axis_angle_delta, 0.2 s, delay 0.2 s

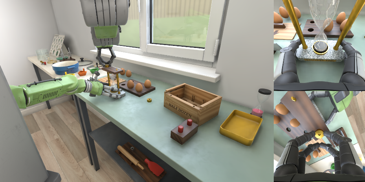R 581 77 175, 0 0 -100, -41 91 0, 19, tips 19 -17 146, 18 18 146, -18 7 142, -18 -6 142. L 533 40 30, 77 -47 -42, -52 -85 0, 102, tips 18 63 148, 18 -55 151, -18 -72 146, -18 79 143. Base. Camera -190 -322 390, 87 25 -43, 26 -96 -4

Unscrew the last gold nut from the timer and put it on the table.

right position: -0.7 0.9 0.1; rotation: 0.00 0.00 1.00 34.4; gripper: 0.4; thumb: -0.1 1.0 -0.3; index: 0.0 -1.3 -0.4; middle: 0.0 -0.3 0.0; ring: 0.0 0.3 0.0
left position: 0.0 0.0 0.0; rotation: -0.93 0.27 -0.26 0.2; gripper: 8.8; thumb: 0.0 0.0 0.1; index: 0.0 1.0 0.1; middle: 0.0 1.9 0.5; ring: 0.0 -2.6 0.8
base: 0.0 0.0 0.0
